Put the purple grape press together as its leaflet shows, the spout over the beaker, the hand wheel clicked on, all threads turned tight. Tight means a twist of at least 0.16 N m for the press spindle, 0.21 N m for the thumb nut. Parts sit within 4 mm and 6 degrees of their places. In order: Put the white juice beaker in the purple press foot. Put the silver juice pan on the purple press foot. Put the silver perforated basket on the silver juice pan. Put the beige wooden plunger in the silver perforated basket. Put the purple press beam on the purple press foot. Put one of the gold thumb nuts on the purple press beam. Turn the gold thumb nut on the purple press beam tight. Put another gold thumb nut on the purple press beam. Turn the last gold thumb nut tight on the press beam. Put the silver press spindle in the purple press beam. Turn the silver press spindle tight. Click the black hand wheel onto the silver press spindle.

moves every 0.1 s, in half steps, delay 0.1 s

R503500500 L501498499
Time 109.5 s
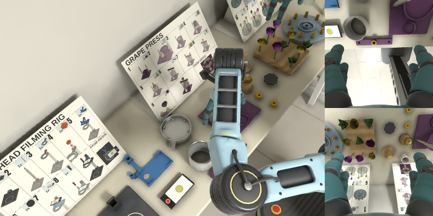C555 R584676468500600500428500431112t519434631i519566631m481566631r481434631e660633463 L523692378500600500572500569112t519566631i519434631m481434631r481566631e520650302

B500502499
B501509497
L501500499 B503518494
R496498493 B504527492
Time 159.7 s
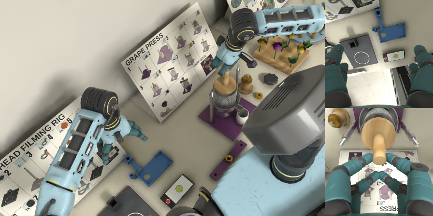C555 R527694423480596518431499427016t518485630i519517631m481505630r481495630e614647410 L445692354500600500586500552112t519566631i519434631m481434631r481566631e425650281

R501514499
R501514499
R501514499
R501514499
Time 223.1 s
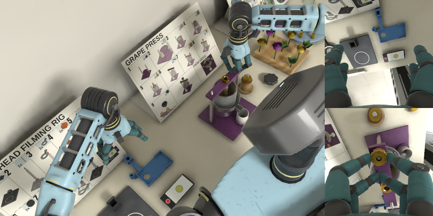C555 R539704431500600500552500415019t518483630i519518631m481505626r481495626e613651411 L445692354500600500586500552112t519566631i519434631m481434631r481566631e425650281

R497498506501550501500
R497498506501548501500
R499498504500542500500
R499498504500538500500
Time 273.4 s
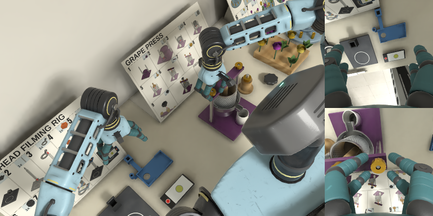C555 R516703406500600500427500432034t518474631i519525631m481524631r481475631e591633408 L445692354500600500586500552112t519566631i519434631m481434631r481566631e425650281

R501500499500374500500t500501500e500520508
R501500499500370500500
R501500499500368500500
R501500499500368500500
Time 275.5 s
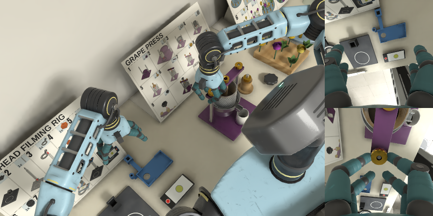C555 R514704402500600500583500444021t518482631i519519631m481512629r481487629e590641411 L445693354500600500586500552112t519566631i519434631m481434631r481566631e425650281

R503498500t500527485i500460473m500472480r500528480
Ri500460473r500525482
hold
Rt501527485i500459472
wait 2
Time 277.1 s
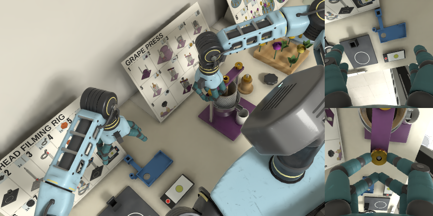C555 R513704402500600500577500436019t519483630i519518631m481504625r481494626e590641411 L445693354500600500586500552112t519566631i519434631m481434631r481566631e425650281

R499496507500550500500
R502496507500548500500
R502496507500542500500e494488495
R503496506501538501500
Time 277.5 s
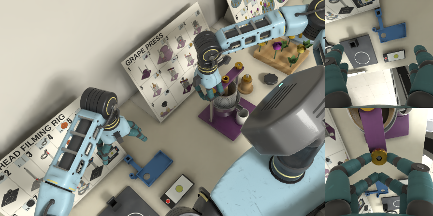C555 R513704403500600500556500417019t519483630i519518631m481504625r481494626e589641411 L445693354500600500586500552112t519566631i519434631m481434631r481566631e425650281

R503496506501534501500
R503496506500532500500
R503496506501532499500
R503496506501532499500
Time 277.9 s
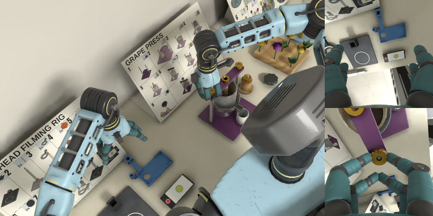C555 R512704404499600500538500408019t519483630i519518631m481504625r481494626e589639410 L445693354500600500586500552112t519566631i519434631m481434631r481566631e425650281

R503496506501532499500
R503496506500532500500
R506496505500532500500t499526486i501459471
R506496505501532501500
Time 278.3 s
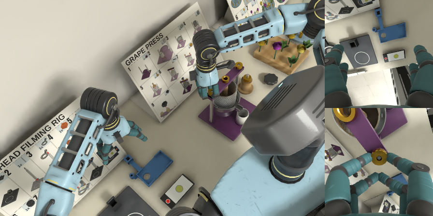C555 R512704405500600500521500402019t519483630i519518631m481504625r481494626e588638410 L445693354500600500586500552112t519566631i519434631m481434631r481566631e425650281

R506496505501532501500
R503496506500532500500
R503496506501532499500
R504496507501534499500
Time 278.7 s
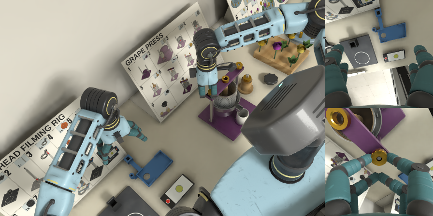C555 R512704406500600500503500400019t517483630i519518631m481504625r481494626e588638409 L445693354500600500586500552112t519566631i519434631m481434631r481566631e425650281

R504496507501534499500
R506496505500532500500
R506496505501532501500
R506496505501532501500
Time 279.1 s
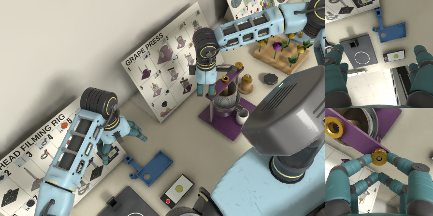C555 R512704407500600500485500401019t517483630i519518631m481504625r481494626e588637409 L445693354500600500586500552112t519566631i519434631m481434631r481566631e425650281

R506496505500534500500
R506496505500534500500
R506496505500534500500
R506496505500534500500
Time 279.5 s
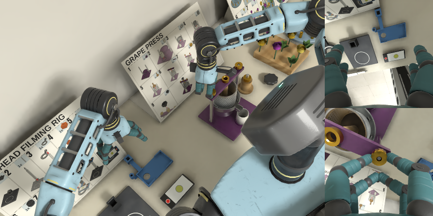C555 R512704408500600500467500406019t517483630i519518631m481504625r481494626e588637409 L445693354500600500586500552112t519566631i519434631m481434631r481566631e425650281

R506496505500534500500
R506496505501530499500
R506496505501524499500
R504496504500518500500e498490496
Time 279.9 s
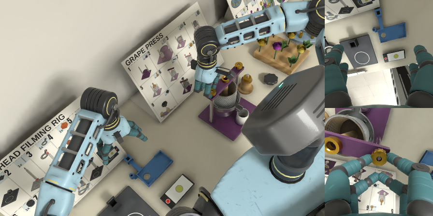C555 R513704408500600500451500413019t516483630i519518631m481504625r481494626e589636409 L445693354500600500586500552112t519566631i519434631m481434631r481566631e425650281

R506496503500514500500
R506496503500514500500
R506496503500514500500
R504496504500514500500
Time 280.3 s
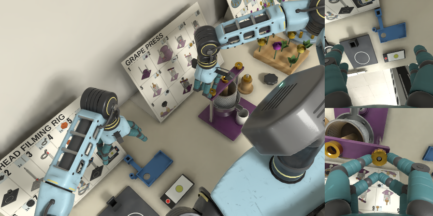C555 R513704409500600500444500417019t516483630i519519631m481504625r481494626e589635408 L445692354500600500586500552112t519566631i519434631m481434631r481566631e425650281

R504496501500512500500t503526487i499458471
R504496501500512500500i499458471
R506496503500514500500i499458470
R503500500500500500500i498458470
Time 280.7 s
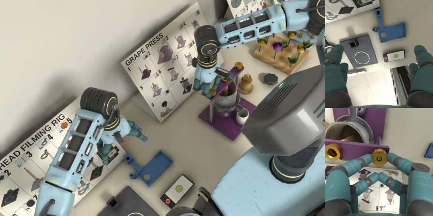C555 R513704409500600500439500421019t517483630i519519631m481504625r481494626e589635408 L445693354500600500586500552112t519566631i519434631m481434631r481566631e425650281

Ri498458470
Ri498458470
Ri498458470
Ri498458470
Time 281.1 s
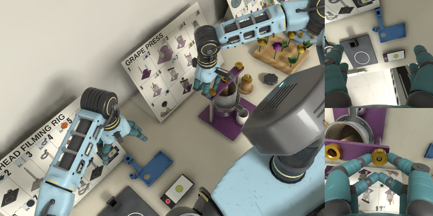C555 R513704409500600500440500420019t517483630i519519631m481504625r481494626e589635408 L445692354500600500586500552112t519566631i519434631m481434631r481566631e425650281

Rt501523488i498461474m500478484r500523484
Rt501511496i499480492m500489494r500511494
R503498500500502500500t500499500i500501500m500501500r500499500
Rt500498500i500503500m500502500r500498500
Rt500496500i500504500m500504500r500496500
Rt501494500i500505499m500511502r500490502
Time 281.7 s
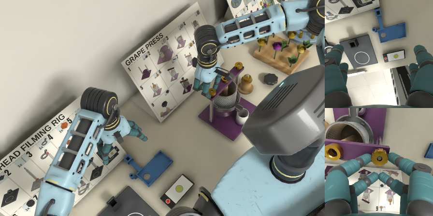C555 R513704409500600500440500420025t517481630i519522631m481507626r481492626e588635408 L445692354500600500586500552112t519566631i519434631m481434631r481566631e425650281

Rt501494501i500505500m500514504r500488504
R504482498500498500500t501497501i500501500m500513504r500488504
R506460500500494500500m500509504r500491503
R525442518501474501500m500506502
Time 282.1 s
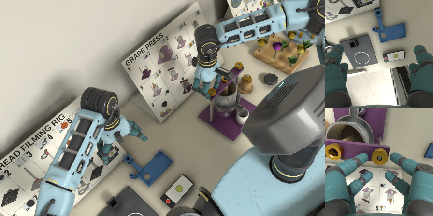C555 R513703409500600500440500420035t518475631i519526631m481520629r481480630e589635408 L445693354500600500586500552112t519566631i519434631m481434631r481566631e425650281

R552438541501450501500
R578450563500430500500r500498500
R596464576500420500500
R603476583500416500500r500499500
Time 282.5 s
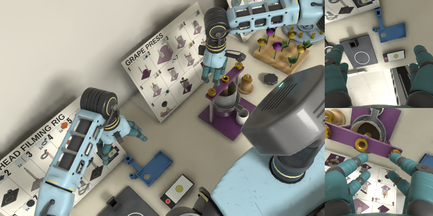C555 R521693416499600500465500406034t519475631i519525631m481524631r481476631e596634408 L445692354500600500586500552112t519566631i519434631m481434631r481566631e425650281

R605484584501414499500
R605494584501414499500
R606502583501414499500e568532492
R603520583501414499500e561532491
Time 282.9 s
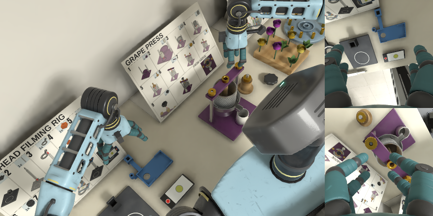C555 R538691430499600500514500401034t519475631i519525631m481524631r481475631e611640408 L445692354500600500586500552112t519566631i519434631m481434631r481566631e425650281

R599538579501414499500
R578568563501420499500
R555596544501430499500
R533614523501448499500
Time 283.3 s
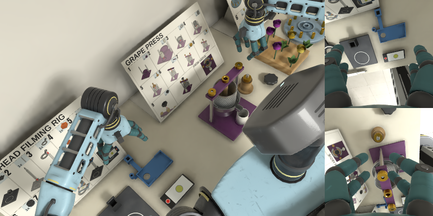C555 R554700444499600499562500421034t519475631i519525631m481524631r481475631e622648407 L446692354500600500586500552112t519566631i519434631m481434631r481566631e425650281

R516620509
R507604501
R503582497
R501550496
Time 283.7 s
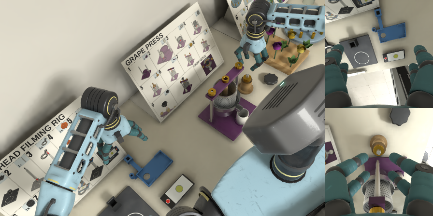C555 R556717445500600499571499430034t519475631i519525631m481524631r481475631e622653408 L446692354500600500586500552112t519566631i519434631m481434631r481566631e425650281

R500526497
hold
R501502499
hold
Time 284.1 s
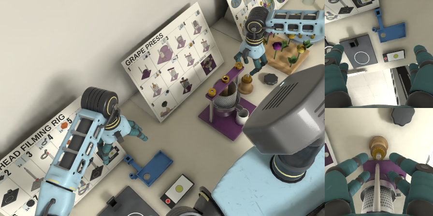C555 R556721445500600499571500430034t519475631i519525631m481524631r481475631e622655408 L446692354500600500586500552112t519566631i519434631m481434631r481566631e425650281

hold
hold
hold
R500500497
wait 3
R499516499t500502500i500498500m500498500r500502500e492496503
R497536497501500499500t500507498i500490498m500490498r500510498
R497558497t500504499i500495499m500495499r500505499
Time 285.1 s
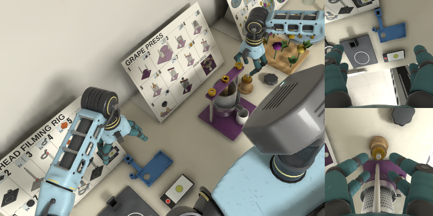C555 R556722445500600499571500430033t519476631i519525631m481524631r481476631e622655408 L446692354500600500586500552112t519566631i519434631m481434631r481566631e425650281

R500568497t500499501i500501501m500501501r500499501
R501562499t500497501i500504501
R501550499501498501500
R503530497
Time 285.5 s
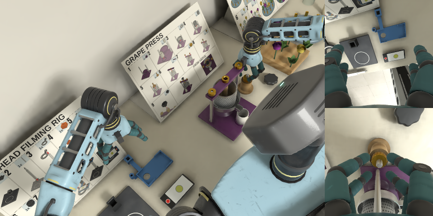C555 R555732445501600500571499430028t519478631i519521631m481521631r481479631e620657409 L445692354500600500586500552112t519566631i519434631m481434631r481566631e425650281

Rm500501500
hold
hold
hold
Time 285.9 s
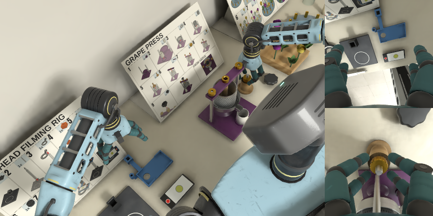C555 R556736445500600500572500431030t519477631i519523631m481523631r481477631e620658410 L446692354500600500586500552112t519566631i519434631m481434631r481566631e425650281

Rt500505500i500496500m500495500r500506500
hold
Rt500505500i500496500m500495500r500506500
Rt500505500i500496500m500495500r500506500
Rt500505500i500496500m500495500r500506500
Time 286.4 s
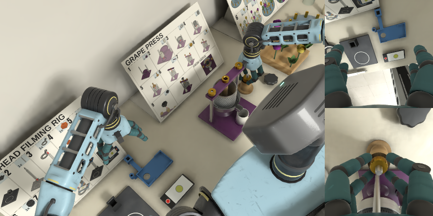C555 R556736445500600500572500431021t519482631i519519631m481518631r481483631e620658410 L446692354500600500586500552112t519566631i519434631m481434631r481566631e425650281

Rt500505500i500496500m500495500r500506500
Rt500505500i500496500m500495500r500506500
Rt500501500i500496500m500499500r500503500
Rt500504498i500494498m500493497r500507497
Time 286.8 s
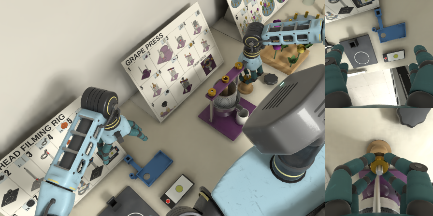C555 R556736445500600500572500431012t519487631i519516631m481513632r481489632e620658410 L445692354500600500586500552112t519566631i519434631m481434631r481566631e425650281

Rt500512494i500483492m500482491r500518490
Rt500519490i500473485m500472484r500527483
Rt500519490i500470483m500473484r500527483
R500484497i500472484m500474484
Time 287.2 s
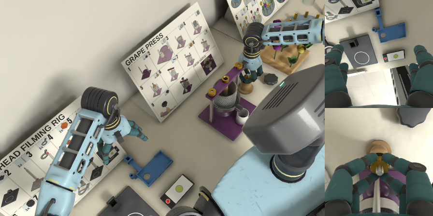C555 R556737445500600500572500431005t519491629i519512630m481508629r481493629e620658410 L446692354500600500586500552112t519566631i519434631m481434631r481566631e425650281

R500460497
R499428499r500525484
R499396499
R499376499
